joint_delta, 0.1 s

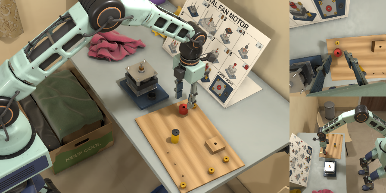R joints 12 52 5 78 -5 50 -6, 618 -85 78, 0 1 -100, 1 -100 -1, 51. Torso joints 410. Base. Camera -60 -761 1092, 41 55 -73, 80 -59 0

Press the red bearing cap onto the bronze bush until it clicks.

R499503498504498490502500 B500500500
